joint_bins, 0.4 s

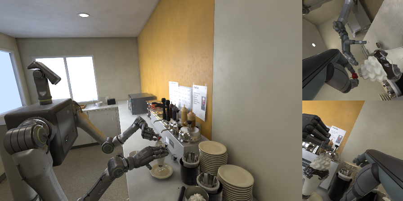R joints 6 2 129 13 -50 4, 635 -191 213, 72 27 -64, 67 -3 74, 114, tips 18 -13 147, 25 124 148, 5 125 149, -15 125 145, -33 123 122. L joints 34 -1 97 -107 77 51, 686 -52 270, 72 -67 -18, 67 74 -6, 6, tips 18 -39 148, 18 -73 149, 8 -52 81, -11 -49 72, -25 -48 66. Torso joints 840. Camera 448 -906 712, 23 95 -20, 97 -25 -6

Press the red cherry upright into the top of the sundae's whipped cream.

128 128 128 128 128 128 255 128 128 128 128 128 128 128 128 128 128 128 128 128 128 128 127 128 127 128 128 126 0 128 128 128 128 128 128 128 128 128 128 128 128 128 128 128 128
